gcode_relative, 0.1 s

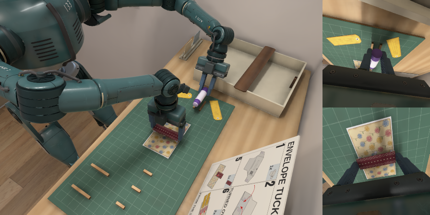R 497 29 42, 3 1 -100, 100 2 3, 95. L 531 256 59, 2 -43 -90, 100 -2 3, 23. Base. Camera 727 -378 665, -36 57 -74, 85 53 0

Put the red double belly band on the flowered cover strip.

T1 G91 G1 X0.0 Y0.0 Z0.0 A0.0 B0.0 C0.0 S88.8
T2 G91 G1 X0.3 Y0.4 Z-6.9 A0.2 B0.0 C0.5 S0.0
